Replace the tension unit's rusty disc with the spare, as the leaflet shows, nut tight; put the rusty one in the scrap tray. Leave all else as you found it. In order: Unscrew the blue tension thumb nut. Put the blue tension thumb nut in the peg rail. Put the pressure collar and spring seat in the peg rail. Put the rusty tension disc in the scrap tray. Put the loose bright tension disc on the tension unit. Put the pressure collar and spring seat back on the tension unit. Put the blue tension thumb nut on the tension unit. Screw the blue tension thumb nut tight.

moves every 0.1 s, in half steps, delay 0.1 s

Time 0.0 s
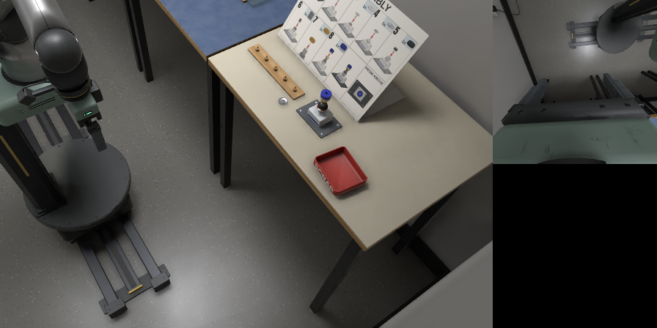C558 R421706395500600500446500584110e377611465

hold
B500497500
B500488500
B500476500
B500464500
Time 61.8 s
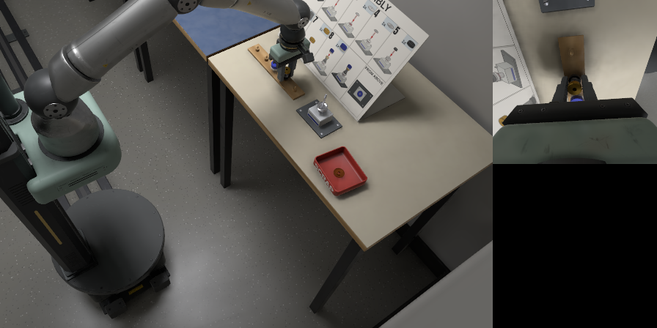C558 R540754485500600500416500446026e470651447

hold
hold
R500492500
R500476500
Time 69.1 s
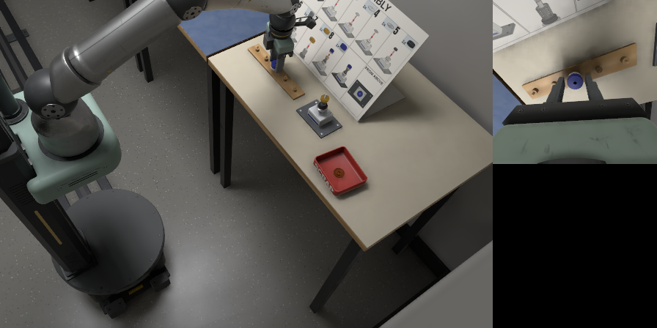C558 R533753495500600500530500405040e472652443

hold
R500500500502500499460
hold
hold
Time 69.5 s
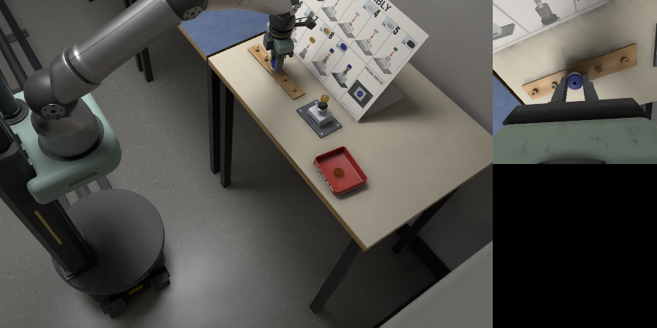C558 R533753495501600500530500405029e472652443

R500500500
R500492500
R500476500
R505458491e488480498
R513444479
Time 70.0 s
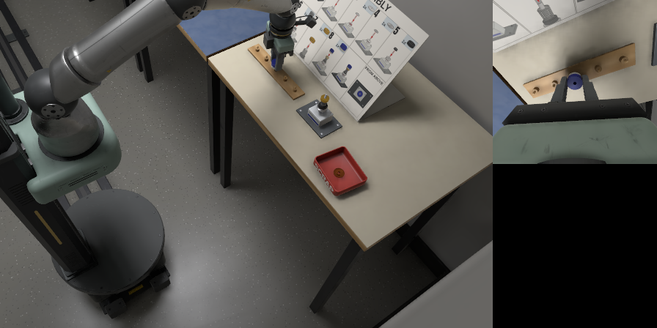C558 R533751495501600500530500405028e471651443

R524440461
R540444441
R549452426499500503500
R553460420
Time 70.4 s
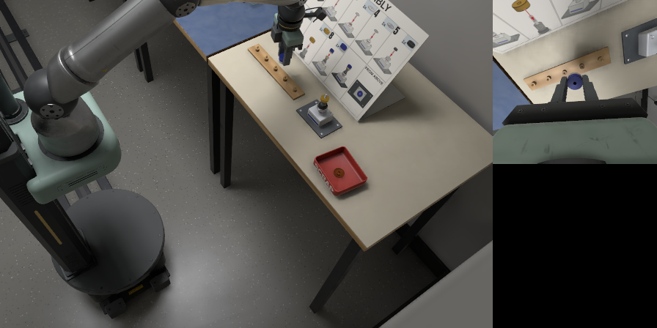C558 R539738486501600500530500405028e470646438

R555468417500500500500
R557474416
R557480416
R557484416e527532451
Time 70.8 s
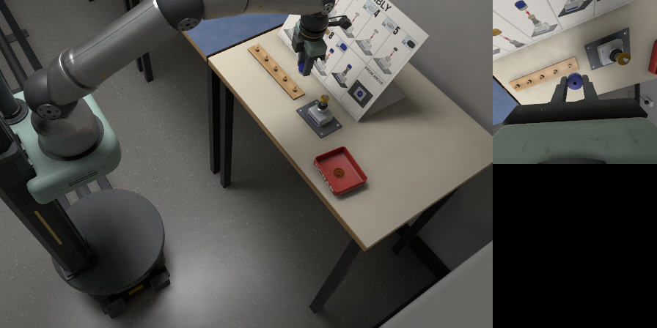C558 R551730468500600500530500405028e473648429

R551488421e530542439
R541498434e528546444
R528504459e521536463
R513508484e511518484
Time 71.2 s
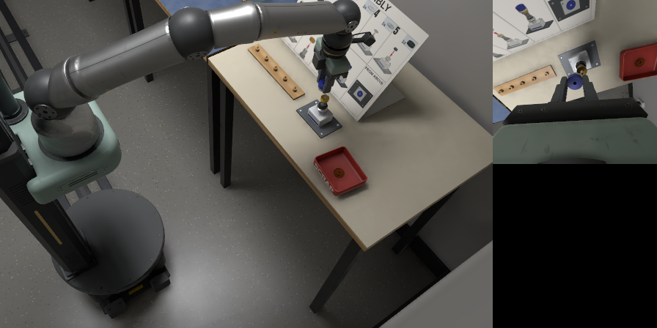C558 R562728451500600500530500405028e479657418

hold
hold
R500500500
hold
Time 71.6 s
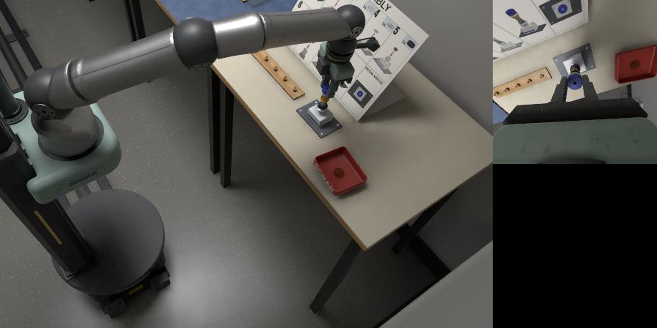C558 R564729449500600500530500405028e480659416

hold
R500506500
R500512500
R500514500
R500512500
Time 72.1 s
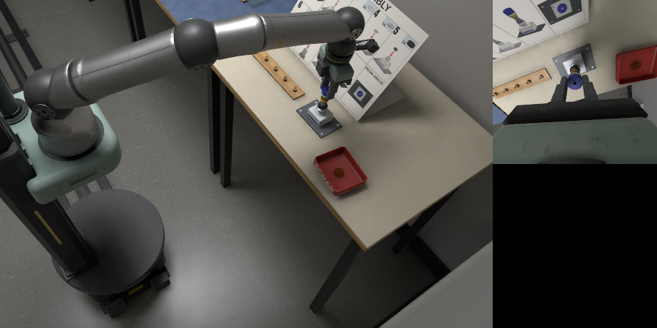C558 R564731449500600500530500405028e480659416

R500510500
R500510500
hold
hold
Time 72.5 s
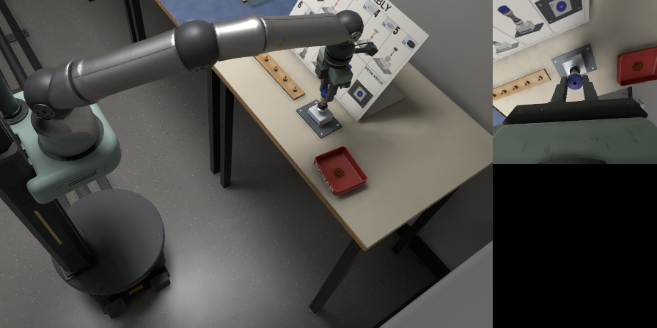C558 R564733449500600500530500405028e481660415

R500502500500522500500
R500502500500550500500
R500502500500580500500
R500502500500604500500
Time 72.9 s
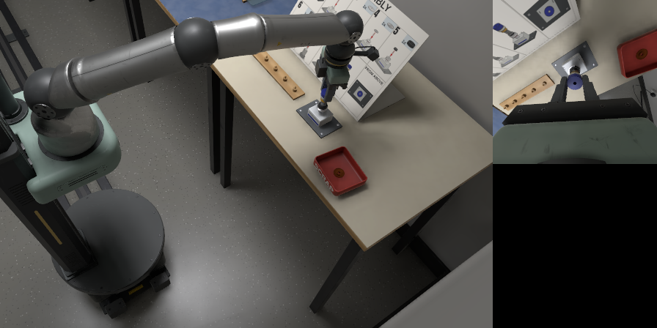C558 R564733449500600500503500400028e480660416

R500502500500614500500
R500502500500616500500
R500502500500616500500
R500502500500616500500
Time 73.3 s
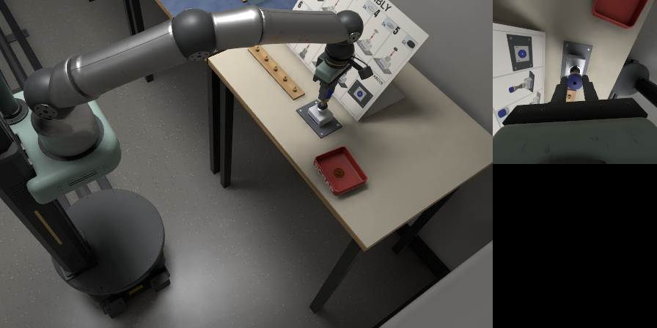C558 R564733449500600500425500434028e479657420

R500502500500616500500
R500502500500616500500
R500502500500614500500
R500502500500616500500
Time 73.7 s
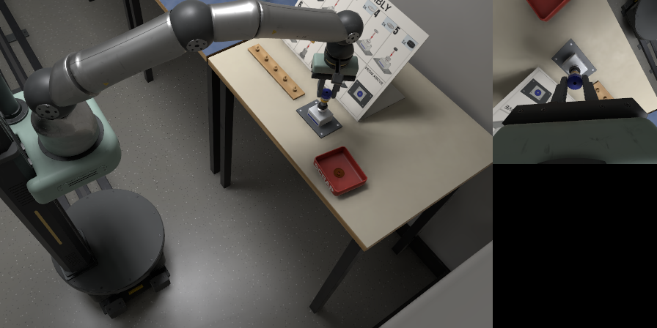C558 R564733449500600500401500517028e478656425

R500502500500616500500
R500502500500616500500
R500502500500616500500
R500502500500616500500
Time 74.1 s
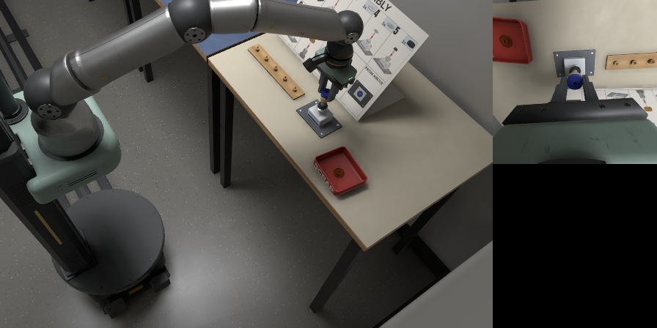C558 R564733449500600500452500588028e477655430

R500502500500614500500
R500502500500614500500e497500514
R500502500500616500500
R500502500500616500500
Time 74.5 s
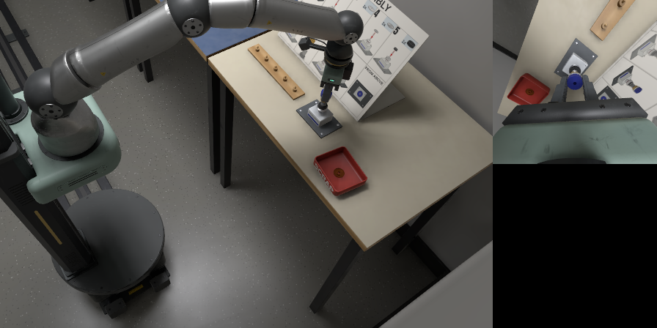C558 R564733449500600500538500593028e477655434

R500502500500616500500
R500502500500616500500
R500502500500616500500
R500502500500616500500
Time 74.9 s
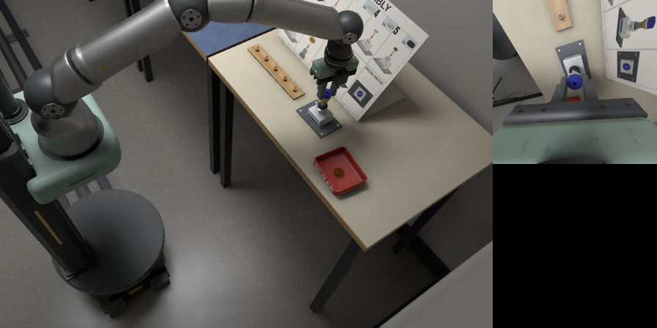C558 R564733449500600500596500528028e476655438

R500502500500616500500
R500502500500614500500
R500502500500614500500
R500502500500608500500
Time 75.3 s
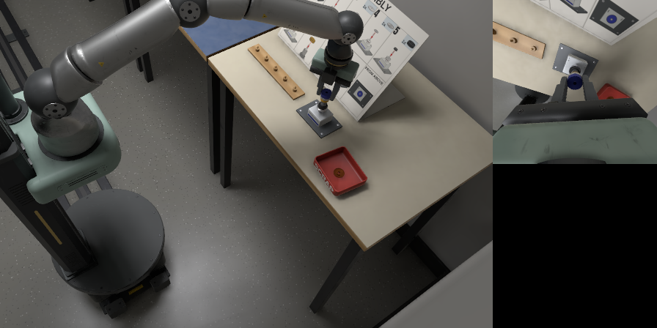C558 R564733449500600500582500443028e475657443

R500502500500568500500
hold
hold
hold
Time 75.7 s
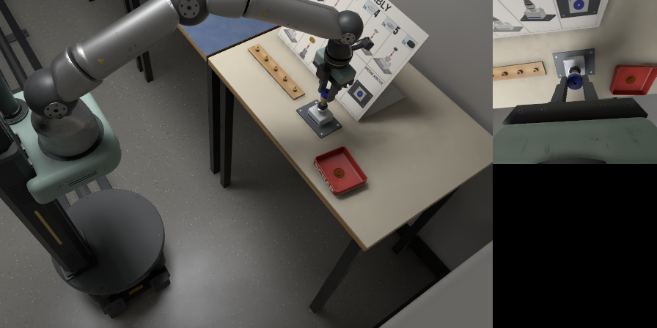C558 R564733449500600500552500415028e475657446

R500502500500476500510
R500502500500450500508
R500502500500420500500
R500500500500396500500
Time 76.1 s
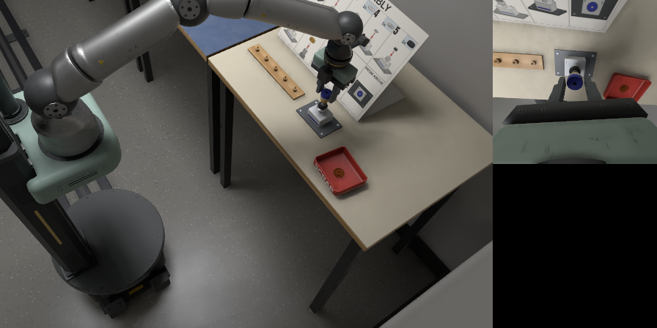C558 R564733449500600500573500432036e475657445

R500498500500386500500
R500498500500384500500
R502498499500384500500
R500500500500386500500
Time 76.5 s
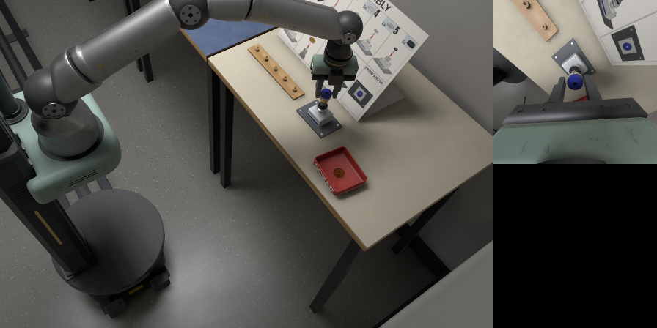C558 R564733449500600500599500513036e475656441

R500500500500386500500
R500500500500384500500
R500500500500384500500
R500500500500384500500
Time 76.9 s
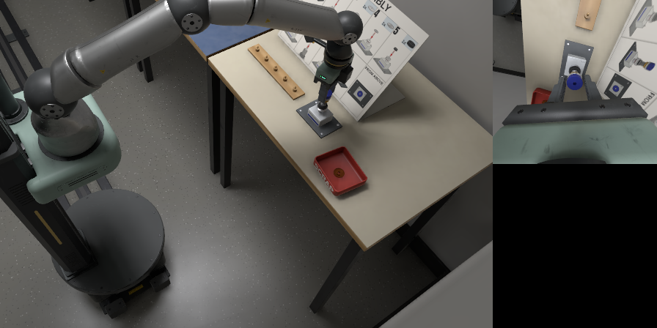C558 R564733449500600500552500585036e476655436

R500500500500384500500
R500500500500386500500
R500500500500386500500
R500500500498384501500
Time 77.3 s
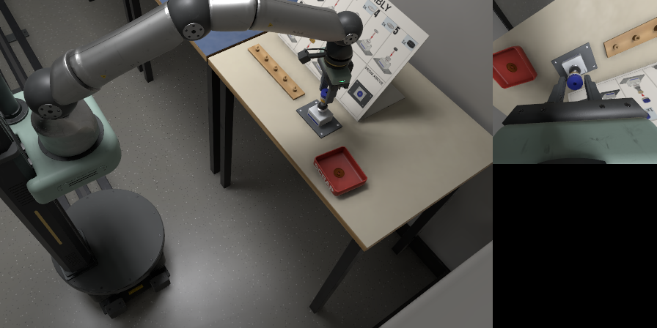C558 R564733449500600500466500594036e477655431

R499500498498384501500
R500500500500386500500
R500500500500384500500
R500500500500384500500
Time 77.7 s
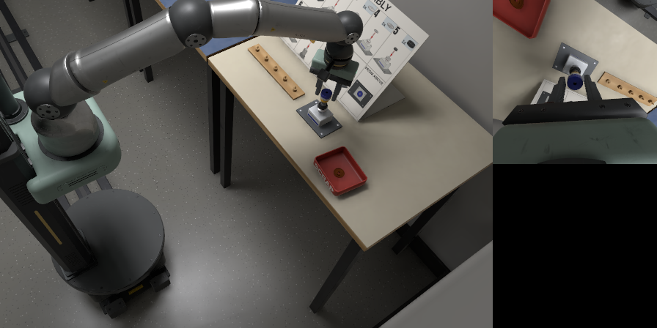C558 R564733449500600500405500532036e478655427

R500500500500386500500e506508473
R500502500500386500500
R500500500500384500500
R500500500500384500500
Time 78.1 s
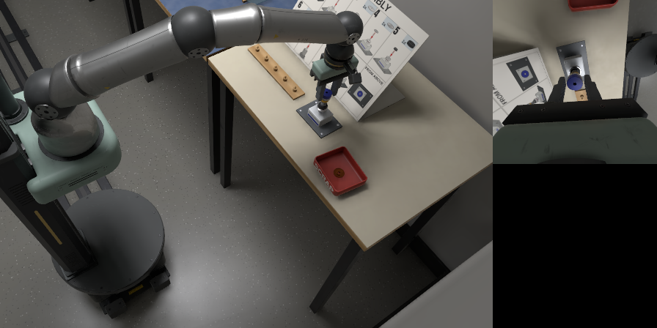C558 R564733449500600500416500446036e479657422

R500500500500386500500
R500500500500392500500
R500500500500434500500
R500500500500478500500
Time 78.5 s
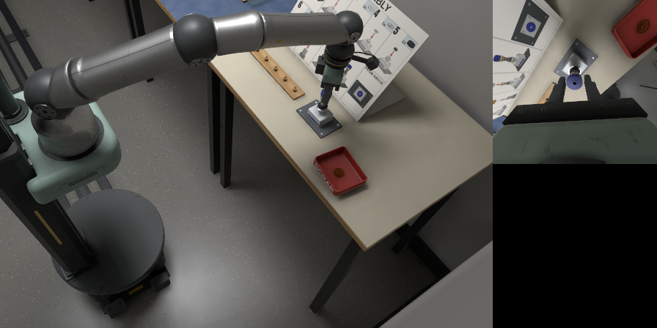C558 R564733449500600500481500402036e480659418

hold
R500500500
R500500500500506500464
R500500500500524500500
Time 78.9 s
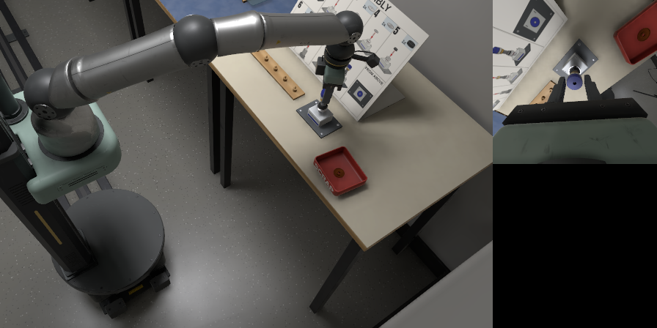C558 R564733449500600500485500401036e480659418

R500500500500548500500
R500500500500578500500
R500500500500604500500
R500500500500614500500
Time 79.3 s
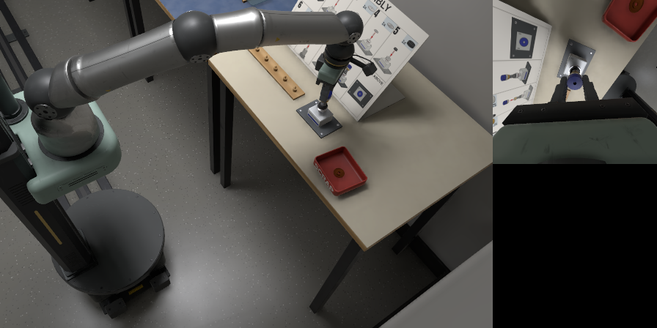C558 R564733449500600500442500419029e480658419

R500500500500616500500
R500500500500616500500
R500500500500616500500
R500500500500616500500
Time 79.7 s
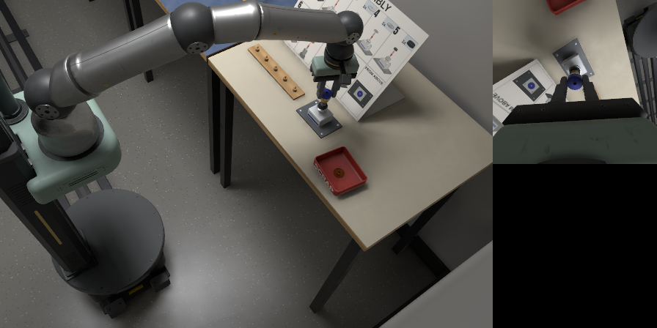C558 R564733449500600500400500495029e479656424

R500500500500614500500
R500500500500614500500
R500500500500616500500
R500500500500616500500e497496514
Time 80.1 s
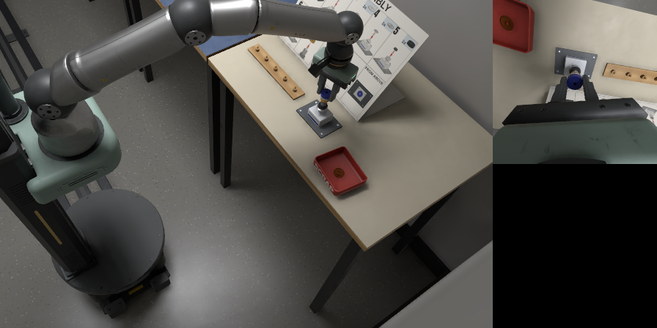C558 R564733449500600500433500575029e478655429

R500500500500616500500
R500500500500616500500
R500500500500616500500
R500500500500616500500
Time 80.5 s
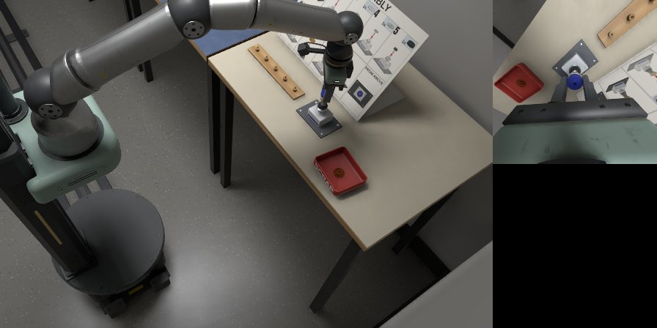C558 R564733449500600500517500599029e477655432

R500500500500614500500
R500500500500614500500
R500500500500616500500
R500500500500616500500
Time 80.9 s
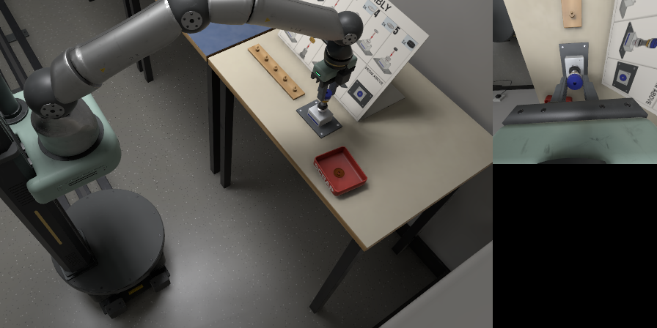C558 R564733449500600500587500549029e476655437

R500500500500616500500
R500500500500616500500
R500500500500616500500
R500500500500614500500
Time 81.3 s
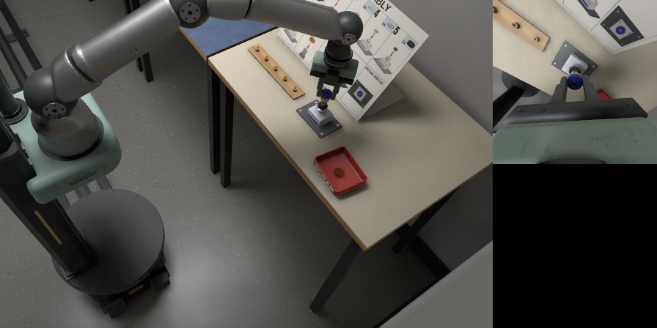C558 R564733449500600500592500462029e475656442

R500500500500606500500
R500500500500566500500
R500500500500522500500
hold
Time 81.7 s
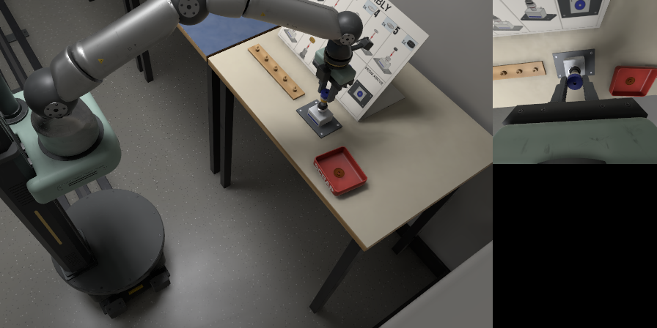C558 R564733449500600500552500415029e475657446

hold
R500500500500476500510
R500500500500450500507
R500500500500420500500
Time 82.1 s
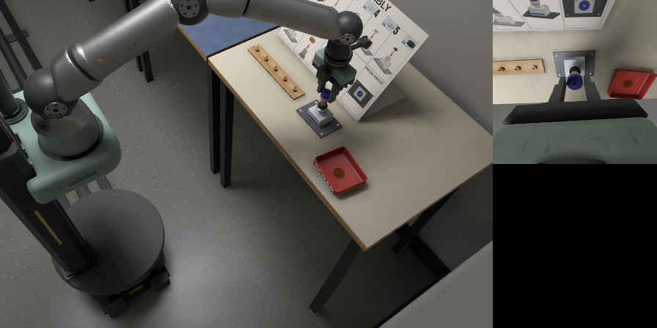C558 R564733449500600500563500422038e475657446

R500500500500396500500
R499500498500386500500
R500500500500384500500
R500500500500384500500
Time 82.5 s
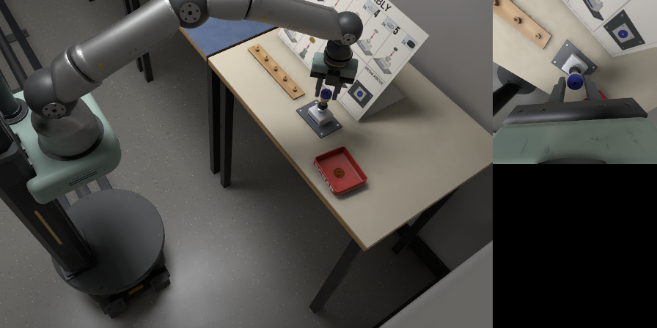C558 R564733449500600500600500490036e475656442

R500500500500384500500
R500500500500386500500
R500500500500386500500
R500500500500384500500
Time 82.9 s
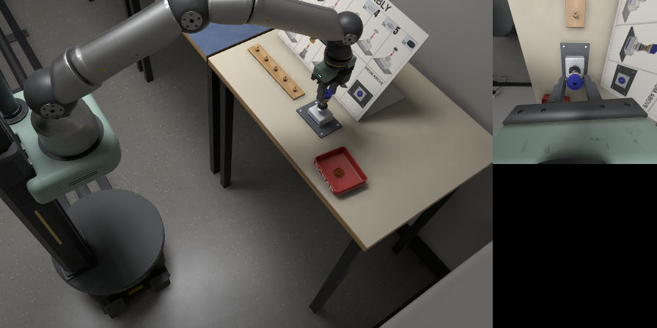C558 R564733449500600500570500571036e476655437

R500500500500384500500
R500500500500384500500
R500500500500386500500
R500500500500386500500
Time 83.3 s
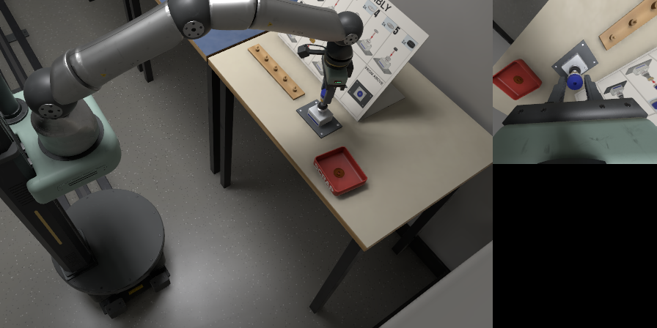C558 R564733449500600500488500599036e477655433

R500500500500384500500
R499500498500384500500e504504474
R500500500499384498500
R500500500499384498500
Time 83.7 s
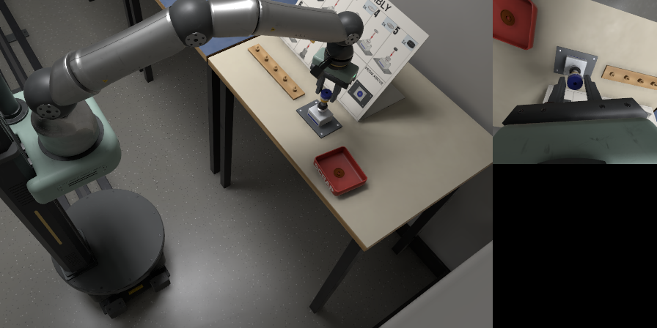C558 R564733449500600500415500552036e478655428

R500500500500386500500
R500502500500386500500
R500500500500384500500
R500498500500384500500
